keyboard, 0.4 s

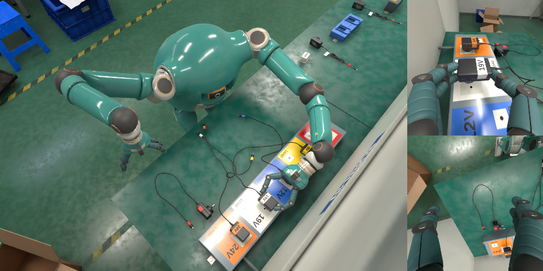R -233 840 402, 0 100 0, 86 0 51, 126, tips 0 -75 146, 12 74 147, -12 74 147. L 205 927 282, -72 47 -52, -60 -3 80, 54, tips 0 35 144, 12 -37 146, -12 -36 146. Base. Camera 1841, -3 86 50, 100 3 0

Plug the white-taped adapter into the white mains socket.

L> a4 f13 w5 k1 q1 x15
